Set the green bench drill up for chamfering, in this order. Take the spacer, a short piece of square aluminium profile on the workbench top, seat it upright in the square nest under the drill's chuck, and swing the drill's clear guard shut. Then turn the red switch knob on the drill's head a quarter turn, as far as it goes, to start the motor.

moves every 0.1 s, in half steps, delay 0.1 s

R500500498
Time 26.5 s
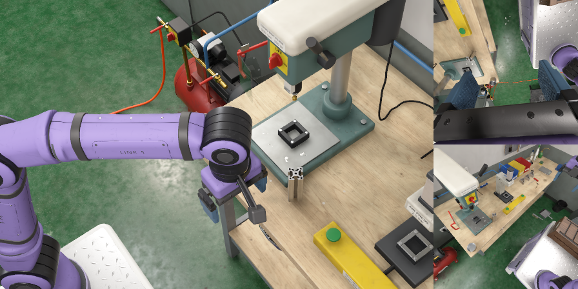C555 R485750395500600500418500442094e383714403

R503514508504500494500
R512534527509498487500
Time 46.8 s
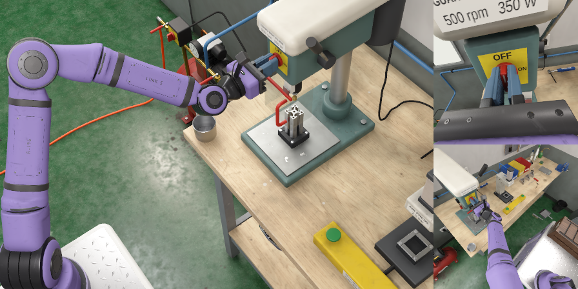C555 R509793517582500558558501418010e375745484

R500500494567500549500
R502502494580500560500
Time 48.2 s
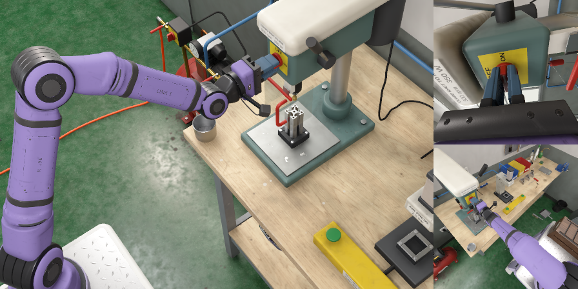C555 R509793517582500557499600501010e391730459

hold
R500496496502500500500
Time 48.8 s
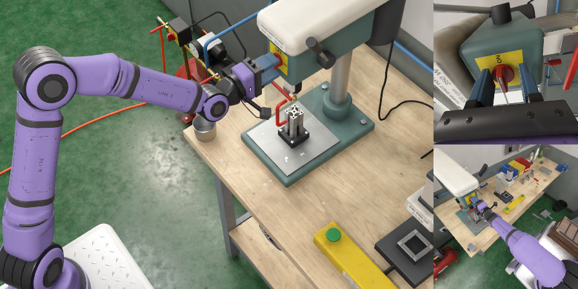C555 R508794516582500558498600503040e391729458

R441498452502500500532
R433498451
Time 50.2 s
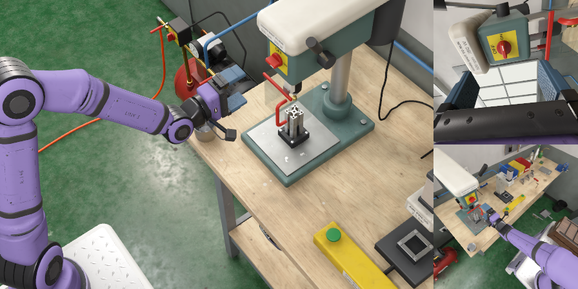C555 R488794502582500558498600503094e380720442

hold
hold
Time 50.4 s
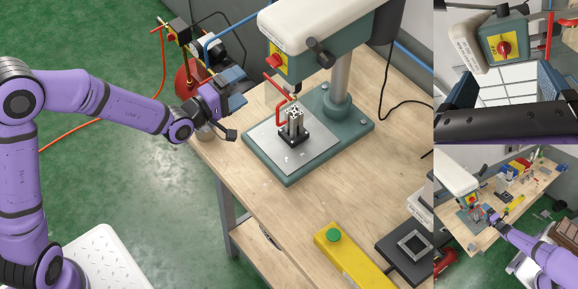C555 R488794502582500558498600503094e380720442

hold
hold
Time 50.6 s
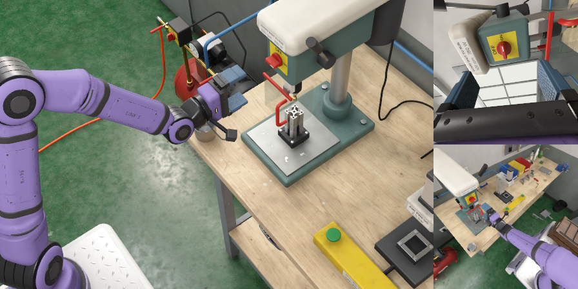C555 R488794502582500558498600503094e380720442

hold
hold
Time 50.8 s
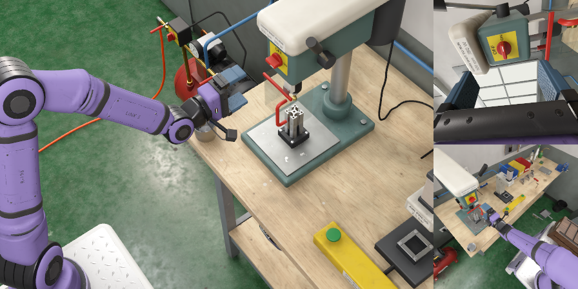C555 R488794502582500558498600503094e380720442

hold
hold
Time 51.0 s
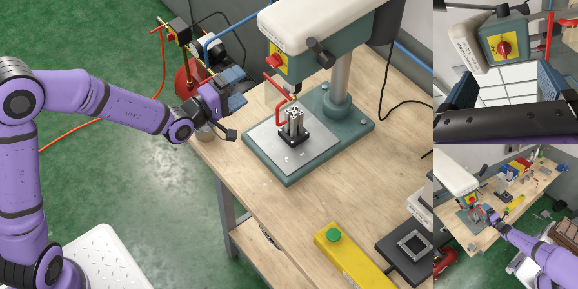C555 R488794502582500558498600503094e380720442

hold
hold
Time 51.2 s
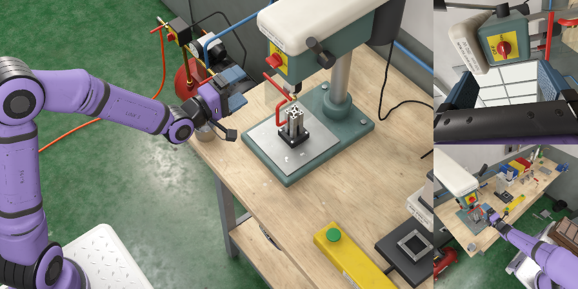C555 R488794502582500558498600503094e380720442

hold
hold
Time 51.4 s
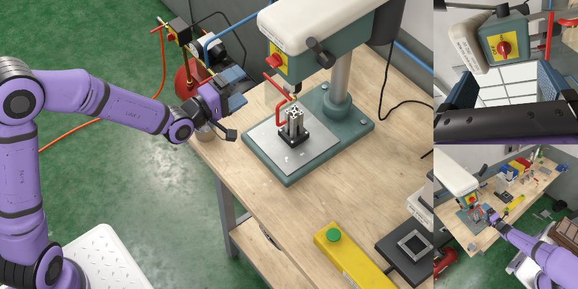C555 R488794502582500558498600503094e380720442

hold
hold
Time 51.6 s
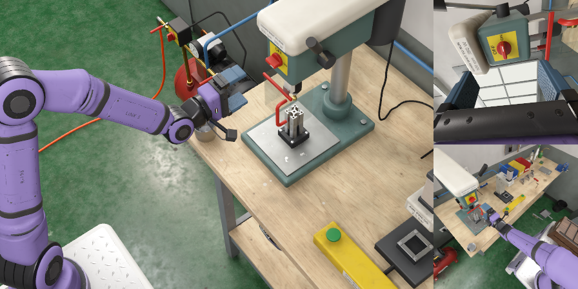C555 R488794502582500558498600503094e380720442

hold
hold
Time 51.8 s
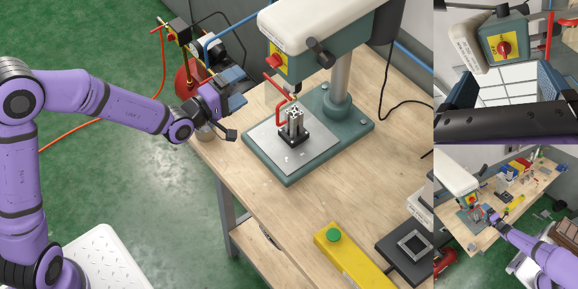C555 R488794502582500558498600503094e380720442

hold
hold
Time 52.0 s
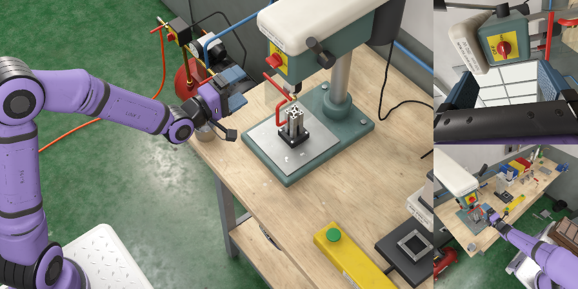C555 R488794502582500558498600503094e380720442

hold
hold
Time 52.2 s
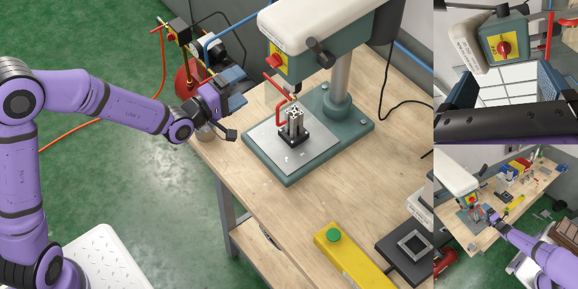C555 R488794502582500558498600503094e380720442

hold
hold
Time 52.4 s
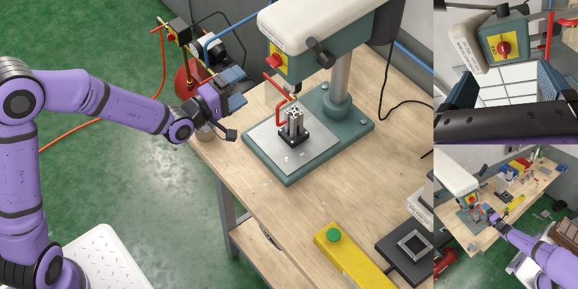C555 R488794502582500558498600503094e380720442

hold
hold
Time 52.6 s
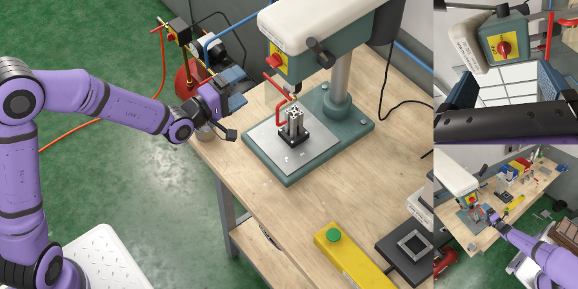C555 R488794502582500558498600503094e380720442

done
